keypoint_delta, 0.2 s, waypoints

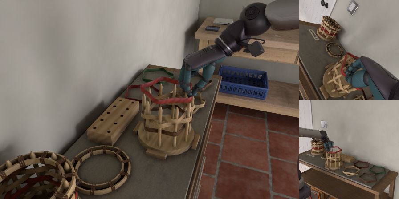R 122 326 581, -11 99 3, -99 -11 -5, 0, tips 15 43 124, 22 54 125, 6 53 125, -10 43 56, -22 42 51. Base. Camera 525, 1 52 86, 100 -1 0

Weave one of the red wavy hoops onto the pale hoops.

R504500507499500500499500496t505537478i497481490m499480487r500500500l501499501 B500500500
